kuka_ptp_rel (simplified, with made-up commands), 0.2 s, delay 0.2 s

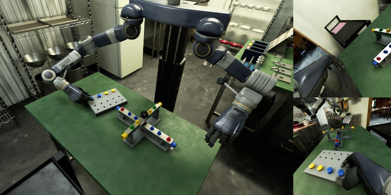R joints 62 65 -93 51 121 -101 -60, 380 -311 898, -65 30 -69, 42 91 0, 21, tips 15 22 124, 15 72 125, 6 44 75, -10 40 67, -21 39 60. L joints 87 68 -67 104 80 -80 -11, 442 376 1059, 0 -1 -100, -94 35 -1, 37, tips 15 -21 125, 23 -72 125, 6 -73 125, -10 -40 66, -21 -39 60. Torso joints 625. Base. Camera 881 301 1527, -69 -33 -64, -48 88 6

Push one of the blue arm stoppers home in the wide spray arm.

R: PTP_REL {A1 -0.09, A2 -0.11, A3 0.01, A4 -0.24, A5 -0.09, A6 0.00, A7 -0.18}
R: GRIP(20.4)
